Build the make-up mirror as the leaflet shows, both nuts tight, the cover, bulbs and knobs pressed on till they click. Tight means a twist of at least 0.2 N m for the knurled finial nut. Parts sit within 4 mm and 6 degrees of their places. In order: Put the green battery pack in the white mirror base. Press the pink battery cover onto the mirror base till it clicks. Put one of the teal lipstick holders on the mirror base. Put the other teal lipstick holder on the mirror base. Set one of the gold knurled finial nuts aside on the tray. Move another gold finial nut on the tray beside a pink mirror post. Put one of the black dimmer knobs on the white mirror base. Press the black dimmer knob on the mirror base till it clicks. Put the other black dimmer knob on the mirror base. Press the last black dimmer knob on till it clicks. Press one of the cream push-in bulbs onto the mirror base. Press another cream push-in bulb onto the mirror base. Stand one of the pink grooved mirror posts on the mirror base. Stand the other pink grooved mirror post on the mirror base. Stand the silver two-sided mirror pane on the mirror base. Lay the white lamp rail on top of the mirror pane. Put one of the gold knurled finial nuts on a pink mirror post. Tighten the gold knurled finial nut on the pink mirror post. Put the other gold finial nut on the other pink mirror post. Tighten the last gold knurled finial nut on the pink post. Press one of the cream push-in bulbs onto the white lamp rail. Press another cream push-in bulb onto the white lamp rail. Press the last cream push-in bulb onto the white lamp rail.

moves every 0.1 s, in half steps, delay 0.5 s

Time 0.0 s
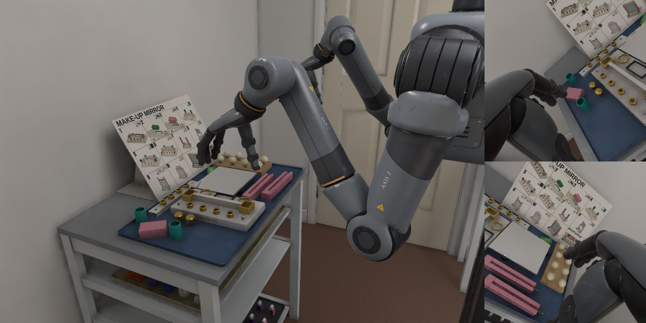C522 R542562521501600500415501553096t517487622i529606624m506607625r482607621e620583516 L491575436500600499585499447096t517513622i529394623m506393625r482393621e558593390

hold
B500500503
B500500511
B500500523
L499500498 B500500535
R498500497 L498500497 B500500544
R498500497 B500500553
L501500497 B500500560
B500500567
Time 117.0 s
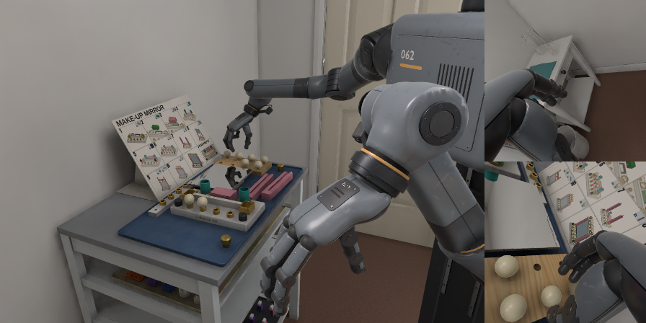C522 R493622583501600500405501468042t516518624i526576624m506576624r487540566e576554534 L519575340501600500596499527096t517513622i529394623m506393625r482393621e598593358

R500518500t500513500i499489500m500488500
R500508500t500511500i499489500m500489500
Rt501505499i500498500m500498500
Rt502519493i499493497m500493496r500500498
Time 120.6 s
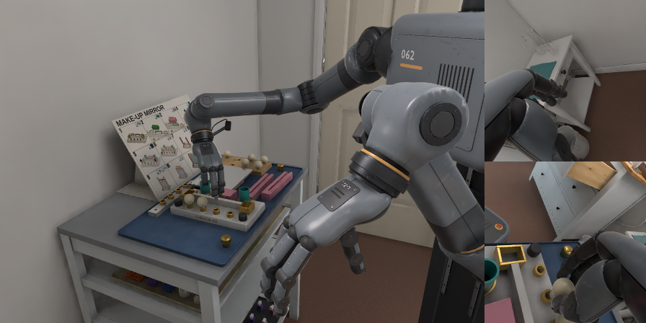C522 R476617478500600501531500405020t516530623i525567624m506566624r486543556e549561520 L519575339501600500596499527096t517513622i529394623m506393625r482393621e598593358

R500502500
R500508500502500499500
R500514500504500500500
R500516500
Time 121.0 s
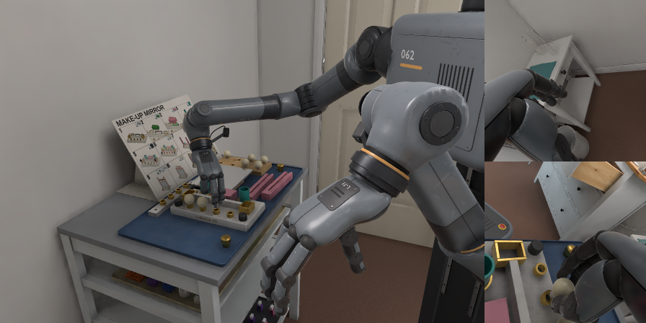C522 R476620477500600501532500405020t516530623i525567624m506566624r486543556e549562520 L519575340501600500596499527096t517513622i529394623m506393625r482393621e598593358

R500516500
R500510500
hold
hold
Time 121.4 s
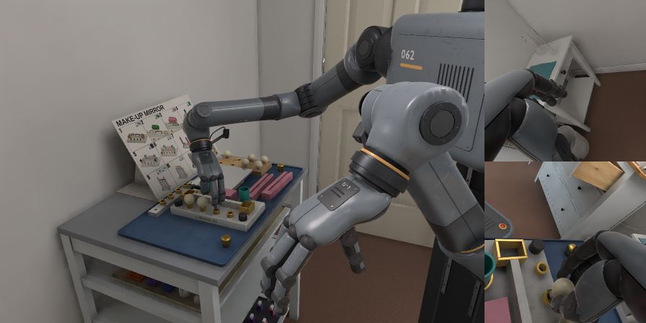C522 R476621477501600502532501405020t516530623i525567624m506566624r486543556e549562519 L519575340501600500596499527096t517513622i529394623m506393625r482393621e598593358

R500508500
R500516500
R500518500
R502524499
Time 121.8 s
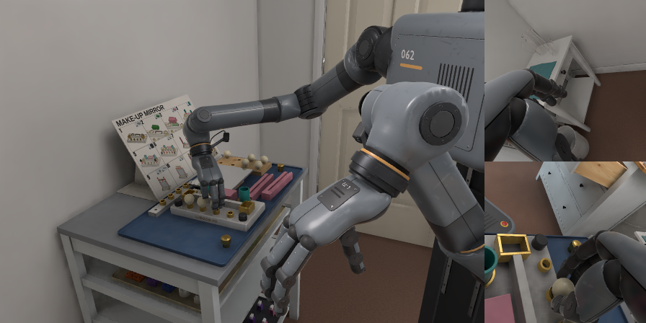C522 R476624477501600503532502405020t516530623i525567624m506566624r486543556e549563519 L519575340501600500596499527096t517513622i529394623m506393625r482393621e598593358

R502524499
R500520500t506537482m500481492
R500512500
R500504500
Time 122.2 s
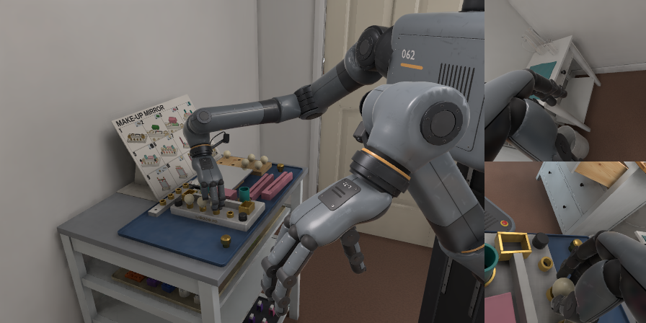C522 R476625477500600503532502405020t516530623i525567624m506566624r486543556e549563518 L519575339501600500596499527096t517513622i529394623m506393625r482393621e598593358

R500498500
R500492500
R500490500
hold
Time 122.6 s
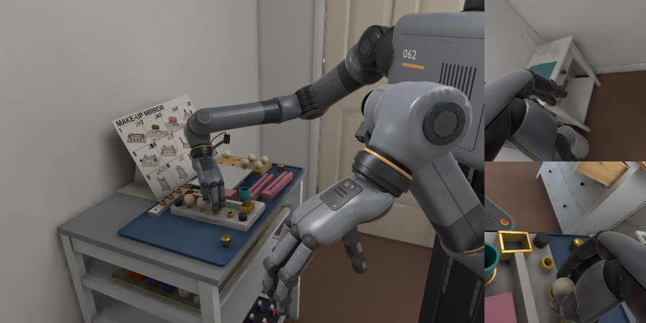C522 R476625477500600503532503405020t516530623i525567624m506566624r486543556e549564518 L520575339501600500596500527096t517513622i529394623m506393625r482393621e598593358

hold
R500494500t502520493i499490497m500490496
R500496500t500499500i500499500m500499500
R500498500i500501500m500501500
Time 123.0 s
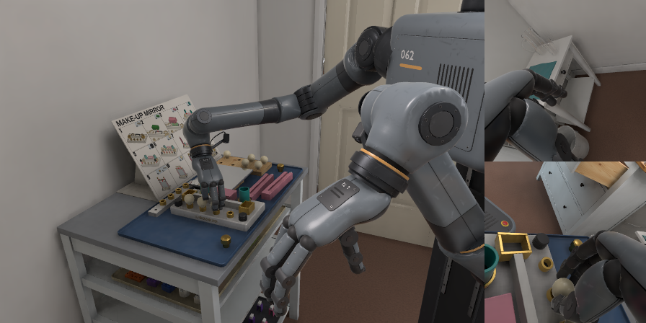C522 R476625477501600503532502405020t516530623i525567624m506566624r486543556e549564518 L519575340501600500596499527096t517513622i529394623m506393625r482393621e598593358

Rt500499500i500501500m500501500
R500500500t500499500i500502500m500502500
R500500500t500498500i500502500m500502500
R502490499t500491500i501507500m500507500r500498504
R502476503500502500500t500495500i500503500m500503500r500498506
R502466520500510500500t501492500i501506500m500506500r500498506
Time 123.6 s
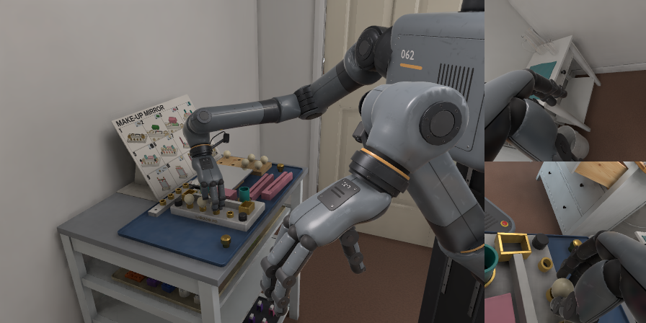C522 R476624477500600503532502405023t516528623i525569625m506568625r486543556e549563518 L519575339501600500596499527096t517513622i529394623m506393625r482393621e598593358

R501464541500520500500i500503500m500503500r500499506
R503476568500532500500i500501500
R505492590500540500500r500500503
R505498599498546501500r500500502e550480533
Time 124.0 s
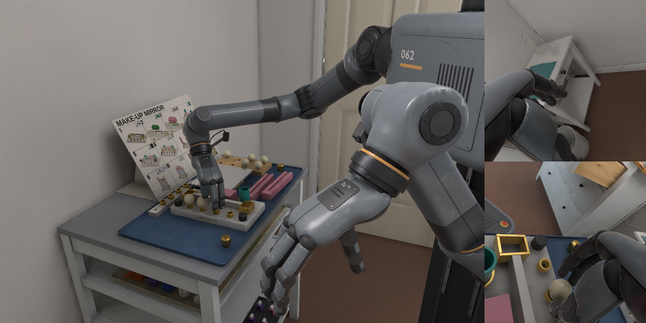C522 R476623477500600502532502405034t516523623i526574625m506573625r487542558e549563519 L519575340501600500596499527096t517513622i529394623m506393625r482393621e598593358

R504498602498548501500
R505498604500548500500
R505498604500548500500
R504498602500548500500
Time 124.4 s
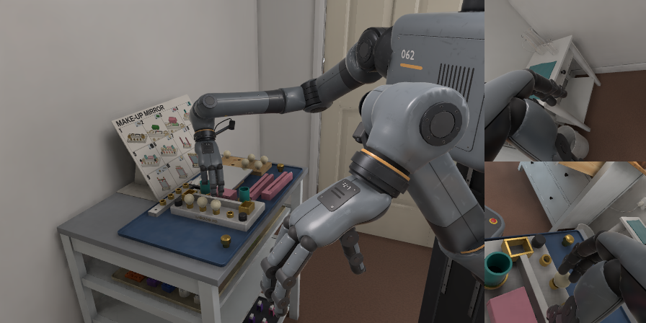C522 R477617489501600503514503401042t517518623i526577625m506577625r487540565e554560524 L519575339501600500596499527096t517513622i529394623m506393625r482393621e598593358

R504498602500548500500
R504498602500548500500
R504498602501548502500
R504498602501548502500
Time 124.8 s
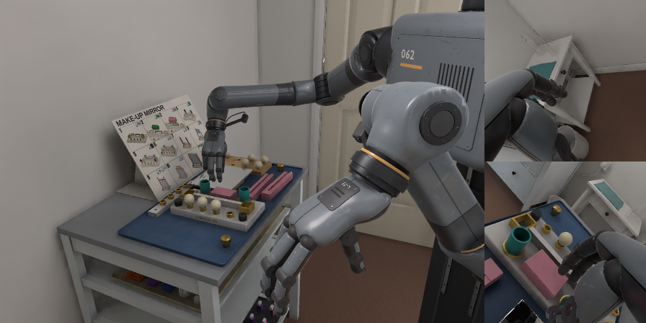C522 R478616514501600501472502404042t517517623i526576625m506577625r487540566e567556531 L519575340501600500596499527096t517513622i529394623m506393625r482393621e598593358

R504498602500548500500
R503498600500548500500
R503498600503546501500e502486508
R504496602503546501500
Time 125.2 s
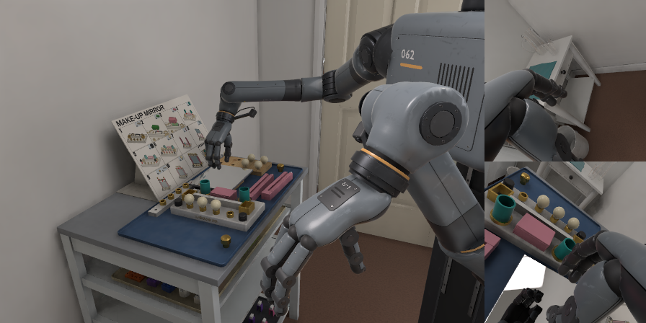C522 R479616534502600500443501418042t517517623i526576625m506577625r487540566e572555532 L519575340501600500596499527096t517513622i529394623m506393625r482393621e598593358

R504496602500548500500
R502498598500548500500
R502500594503544501500
R502516573503536501500
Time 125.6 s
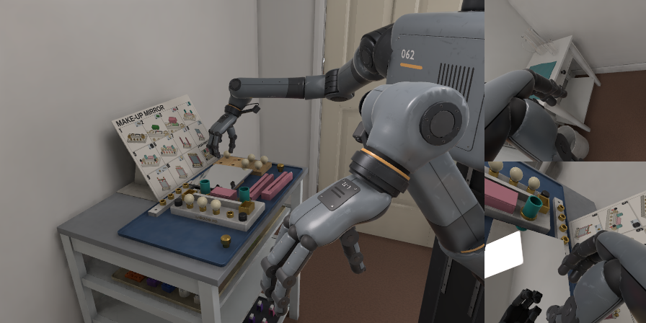C522 R480615557501600500417501444042t517517623i526576625m506577625r487540566e575554533 L519575340501600500596499527096t517513622i529394623m506393625r482393621e598593358

R500530551501524502500
R500532528503512501500
R499526510502504499500
R498516501
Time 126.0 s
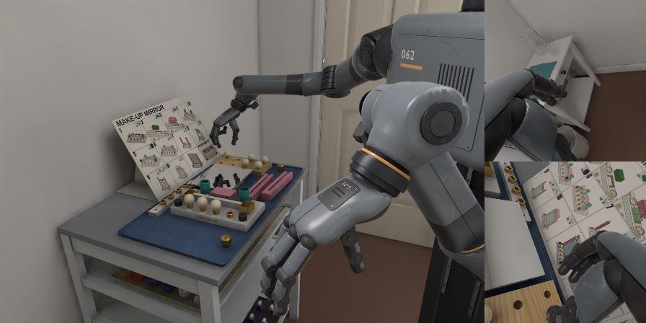C522 R481615579501600499403501477042t517517623i526576625m506577625r487540566e572552534 L519575340501600500596499527096t517513622i529394623m506393625r482393621e598593358

hold
hold
hold
R500508500
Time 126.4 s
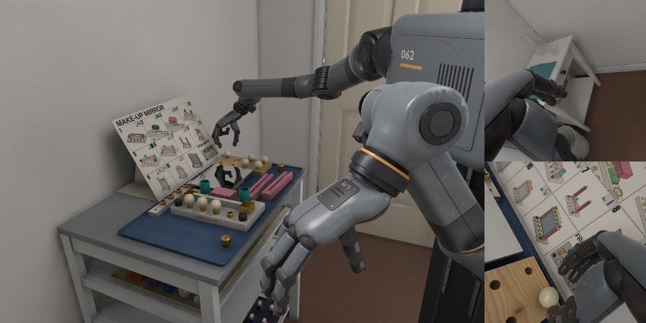C522 R481621589501600500400501493042t517517623i526576625m506577625r487540566e565552532 L519575340501600500596499527096t517513622i529394623m506393625r482393621e598593358

R499518498
R499526498
R500530500t500502501i500497500m500496500
R502528499t500508501i499491500m500491500
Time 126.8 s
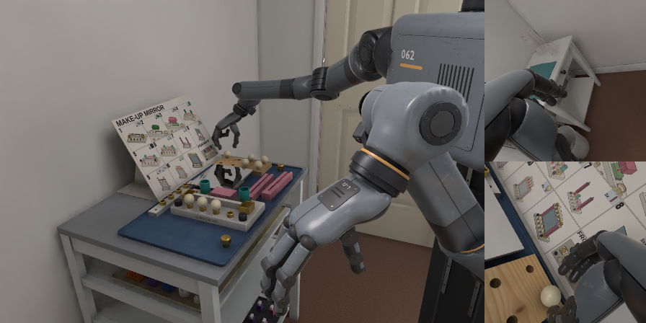C522 R481622589501600500400501493042t517517623i526576625m506577625r487540566e563552532 L519575339501600500596499527096t517513622i529394623m506393625r482393621e598593358

R502520499t500512500i499487500m500487500
R500510500t500512500i499489500m500489500
Rt500510498i500494499m500495498r500500499
Rt502525492i499490496m500490495r500500497
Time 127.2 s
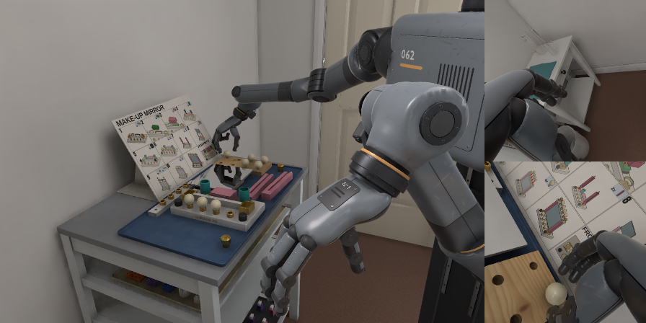C522 R481627589501600500400501493041t517518623i526575625m506576625r487540566e560554530 L519575340501600500596499527096t517513622i529394623m506393625r482393621e598593358

R500500500500502500500t505538483i499483493m500484491
Rt505537483i499482493m500483492r500500497
Rt505539481i498479492m500480491r500500497
Rr500500497
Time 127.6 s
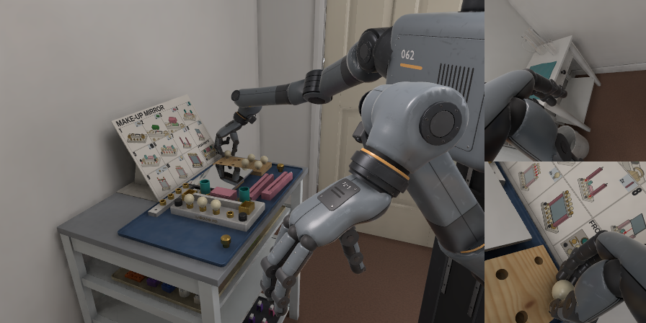C522 R481630589501600500400501493023t517526624i525565625m506565625r487540566e558554529 L519575339501600500596499527096t517513622i529394623m506393625r482393621e598593358

Rt505538482i498480492r500500497
Rt505535484i498481493m500481492r500500497
R498500501t504533486i499483494m500483493
Rt504531488i499484495r500501498
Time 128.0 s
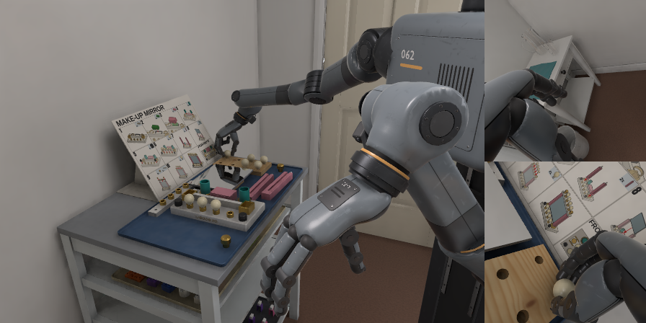C522 R481630589501600500400501494019t517529623i525564624m506565624r487540562e558554529 L519575340501600500596499527096t517513622i529394623m506393625r482393621e598593358

Rt504529489i499485495m500485494
Rt503527489i499486495m500486494r500501499
Rt503526491i499487496m500487495r500501499
R498492501t503525491i499488496r500501499
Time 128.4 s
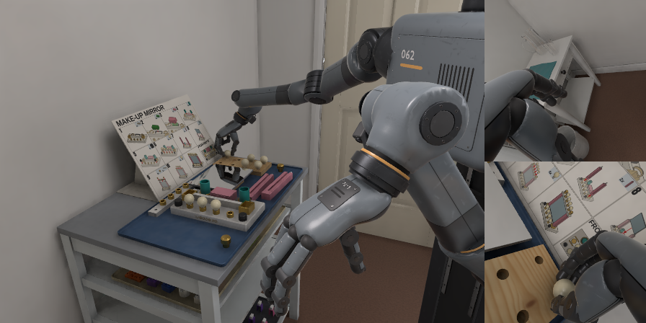C522 R481630589501600500400501494019t517529623i525564624m506565624r487540559e558554529 L519575340501600500596499527096t517513622i529394623m506393625r482393621e598593358

R500480500t503528490i499487496m500486495r500501499
R500466493501498502500
R502454476501494502500
R503460447500490500500e574494519
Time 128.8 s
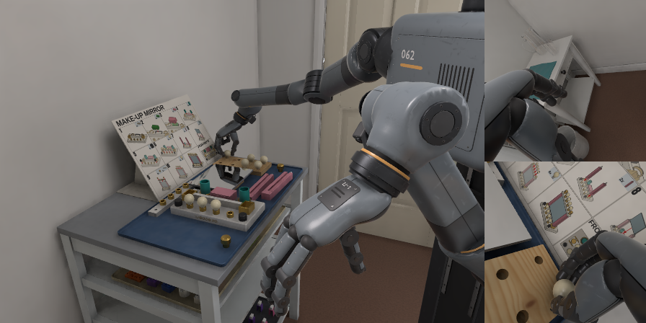C522 R481630589501600500400501494019t517528623i525564624m506565624r487541557e558554529 L519575339501600500596499527096t517513622i529394623m506393625r482393621e598593358

R506478415499484498500
R507490398500480500500
R506492392498480501500
R506492392497480499500
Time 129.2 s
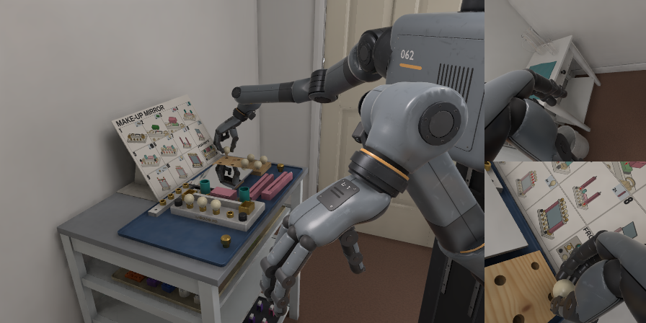C522 R481623587501600500400501492019t517528623i525564624m506565625r486543556e566554532 L519575340501600500596499527096t517513622i529394623m506393625r482393621e598593358

R506494392497478499500
R506494392498478501500t503527490m500487494
R506494392500478500500e526496501
R506492392499478498500
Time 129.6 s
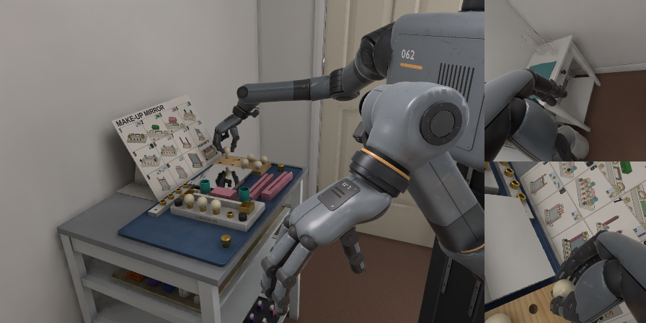C522 R482620569501600501402501480019t517528623i525564624m506565625r486543556e579554534 L519575339501600500596499527096t517513622i529394623m506393625r482393621e598593358

R506492392497480499500t503528490
R505494395497480499500t503529489i499486495m500486494
R505492395500480500500
R506492392500480500500
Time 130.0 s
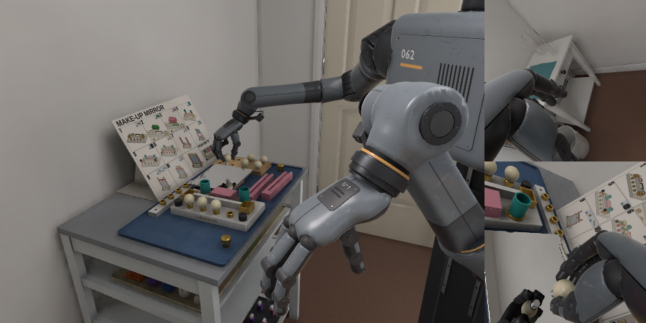C522 R483618545500600501406501465019t517528623i525564624m506564624r486543556e588555533 L519575340501600500596499527096t517513622i529394623m506393625r482393621e598593358

R506492392497478499500
R504492393497478499500t504530488
R505492395500480500500
R505492395500480500500
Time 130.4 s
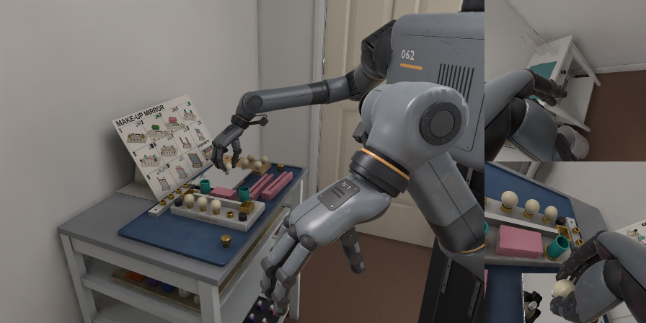C522 R484616521501600501413501451019t517528623i525564624m506564624r486543556e591554533 L519575339501600500596499527096t517513622i529394623m506393625r482393621e598593358

R505492395498480501500
R506502408498482501500
R505520430500486500500
R503530454500490500500
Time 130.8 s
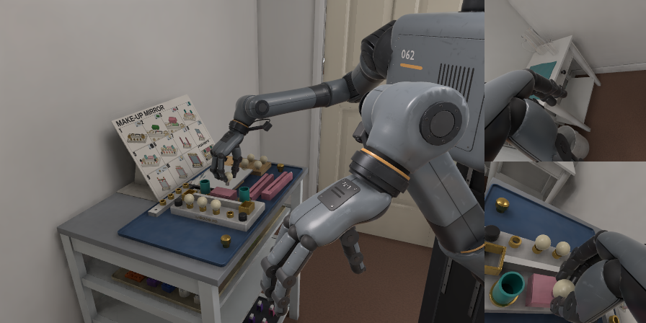C522 R485615498501600501422501437019t517528623i525564624m506564624r486543556e589556533 L519575340501600500596499527096t517513622i529394623m506393625r482393621e598593358

R501530478
R500522493
hold
hold
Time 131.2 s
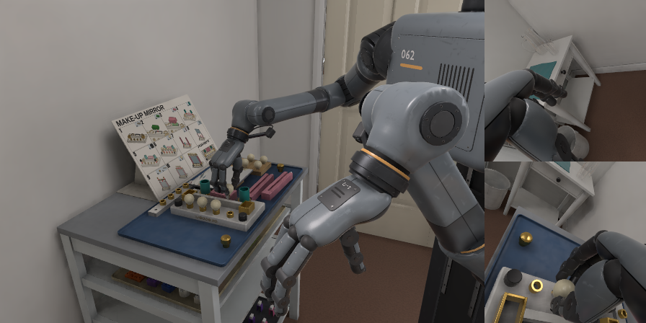C522 R487614476501600501432501427019t517528623i525564624m506564624r486543556e583558532 L519575339501600500596499527096t517513622i529394623m506393625r482393621e598593358

hold
hold
R500502500502500496500
R499504498508500493500
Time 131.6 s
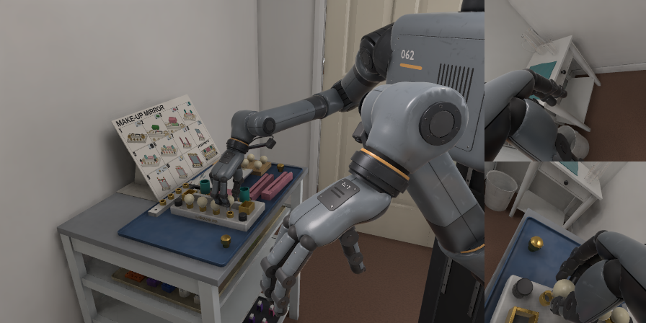C522 R487620472501600501434501425019t517528623i525564624m506564624r486543556e580561530 L519575340501600500596499527096t517513622i529394623m506393625r482393621e598593358

R498504497509500492500
R500504496512500493500
R500504496512500493500
R499506498509500492500
R499512498506500494500
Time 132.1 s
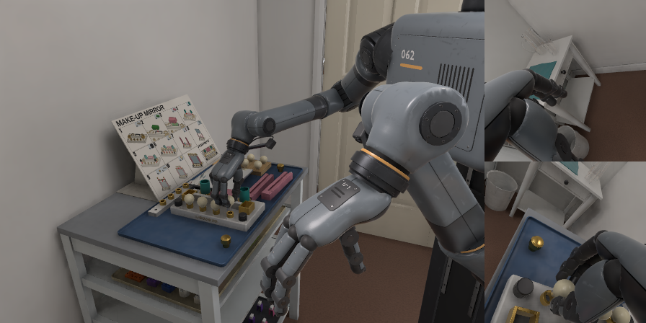C522 R487620472502600501434502425019t517528623i525564624m506564624r486543556e580561529 L519575340501600500596499527096t517513622i529394623m506393625r482393621e598593358

R502516499
R500510500
hold
hold
